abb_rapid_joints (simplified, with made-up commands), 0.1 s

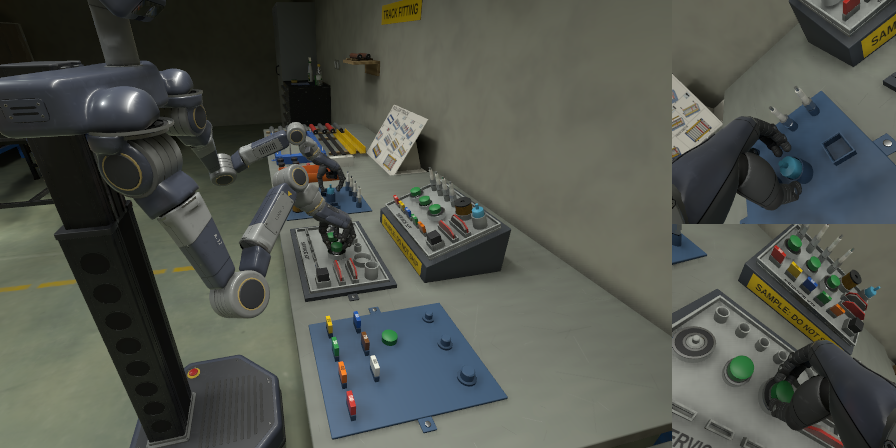R joints 19 30 -65 106 -1 -93 49, 461 -34 39, 1 -1 -100, 100 0 1, 21, tips 16 27 124, 24 61 125, 6 65 126, -10 42 56, -22 42 51. L joints 68 43 -65 96 38 -74 6, 523 343 54, 0 0 -100, -100 1 0, 41, tips 15 -19 125, 24 -74 125, 6 -75 125, -10 -41 66, -21 -39 60. Torso joints 601. Base. Camera 286 -843 544, 19 86 -47, 98 -22 -1
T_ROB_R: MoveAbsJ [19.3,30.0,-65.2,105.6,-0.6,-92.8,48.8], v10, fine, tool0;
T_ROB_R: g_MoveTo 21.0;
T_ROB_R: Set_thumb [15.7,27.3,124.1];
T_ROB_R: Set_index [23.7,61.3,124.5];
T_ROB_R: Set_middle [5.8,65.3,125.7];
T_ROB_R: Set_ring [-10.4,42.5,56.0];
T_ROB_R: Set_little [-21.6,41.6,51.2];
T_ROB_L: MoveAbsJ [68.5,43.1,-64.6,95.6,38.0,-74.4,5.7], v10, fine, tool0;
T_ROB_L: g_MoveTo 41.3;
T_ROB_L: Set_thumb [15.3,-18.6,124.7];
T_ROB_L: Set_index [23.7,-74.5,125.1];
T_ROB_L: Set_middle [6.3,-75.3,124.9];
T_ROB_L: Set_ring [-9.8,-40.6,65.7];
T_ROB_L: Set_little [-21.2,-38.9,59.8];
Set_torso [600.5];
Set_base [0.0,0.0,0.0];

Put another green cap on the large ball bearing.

T_ROB_R: MoveAbsJ [19.6,29.7,-65.3,105.6,-0.7,-92.6,48.6], v20, fine, tool0;
T_ROB_R: g_MoveTo 6.7;
T_ROB_R: Set_thumb [15.2,30.8,123.1];
T_ROB_R: Set_index [23.7,60.3,124.5];
T_ROB_R: Set_middle [5.8,61.3,124.7];
T_ROB_R: Set_ring [-10.6,42.9,55.7];
T_ROB_R: Set_little [-21.0,41.5,50.9];
T_ROB_L: MoveAbsJ [68.4,42.9,-64.7,95.6,37.8,-74.3,5.7], v10, fine, tool0;
T_ROB_L: g_MoveTo 32.1;
T_ROB_L: Set_thumb [15.3,-24.6,123.7];
T_ROB_L: Set_index [23.7,-70.5,125.1];
T_ROB_L: Set_middle [6.3,-71.3,124.9];
T_ROB_L: Set_ring [-9.9,-40.7,64.9];
T_ROB_L: Set_little [-20.9,-38.9,59.8];
